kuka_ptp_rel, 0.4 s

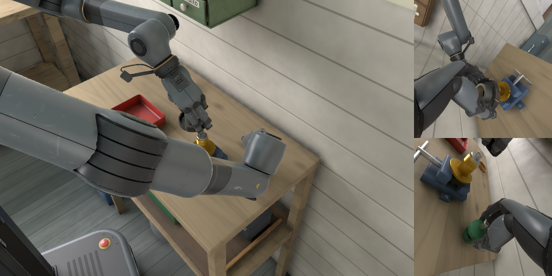R joints 57 51 -103 60 0 26 45, 629 -212 64, 31 0 -95, 20 98 7, 41, tips 17 17 124, 26 77 125, 6 72 124, -14 43 56. L joints 41 29 -54 88 -128 50 150, 507 -83 163, 28 6 -96, -19 98 1, 69, tips 17 0 124, 27 -86 125, 6 -85 124, -13 -42 57. Torso joints 808. Base. Camera 283 -704 788, 26 63 -73, 90 -42 -4

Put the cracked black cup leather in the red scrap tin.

R: PTP_REL {A1 0.11, A2 0.22, A3 -0.01, A4 0.47, A5 -0.12, A6 -0.27, A7 0.10}
R: GRIP(25.1)
L: PTP_REL {A1 -1.27, A2 2.23, A3 -0.11, A4 3.15, A5 -0.48, A6 0.03, A7 1.26}
L: GRIP(54.1)
